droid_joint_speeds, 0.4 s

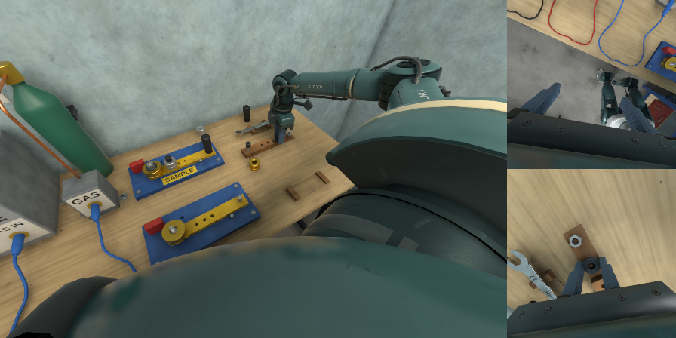R joints 71 70 -88 78 -93 73 -57, 452 -495 24, 0 -1 -100, -90 43 0, 30. L joints 20 114 10 132 -53 96 -138, 259 327 326, 0 0 -100, 0 -100 0, 110. Torso joints 438. Base. Head -41 50. Camera 87 -50 512, 49 -42 -77, -66 -76 0

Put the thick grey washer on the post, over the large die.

[0.13, 0.08, 0.07, 0.26, -0.03, 0.21, 0.17, 1.00, 0.00, 0.00, 0.00, 0.00, 0.00, 0.00, 0.00, 0.00, 0.000, 0.000, 0.000, 0.000, 0.00, 0.00]
